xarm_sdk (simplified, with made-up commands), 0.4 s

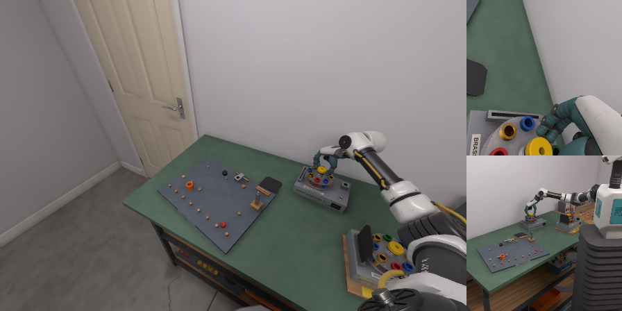R 461 -611 994, -1 0 -100, 100 4 -1, 40, tips 15 19 124, 23 74 125, 6 74 125, -10 41 66, -21 39 59. Base. Head -22 38. Camera 74 -39 1524, 73 -29 -62, -38 -93 0
arm.set_servo_cartesian([461.1, -611.2, 993.9, -179.4, 0.0, 92.1])
arm.set_gripper_position(353)
arm.move_thumb(15.4, 19.5, 124.4)
arm.move_index(23.4, 74.4, 125.3)
arm.move_middle(6.0, 74.3, 124.9)
arm.move_ring(-9.9, 40.6, 65.5)
arm.move_little(-21.5, 38.8, 59.5)
base.move(0.0, 0.0, 0.0)
head.move(-22.1, 38.0)

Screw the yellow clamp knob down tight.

arm.set_servo_cartesian([462.9, -611.8, 993.4, -180.1, -0.2, 121.0])
arm.set_gripper_position(224)
arm.move_thumb(15.0, 27.3, 124.4)
arm.move_index(23.4, 67.2, 125.3)
arm.move_middle(6.0, 67.0, 124.9)
arm.move_ring(-9.9, 40.6, 65.0)
arm.move_little(-21.3, 38.9, 59.6)
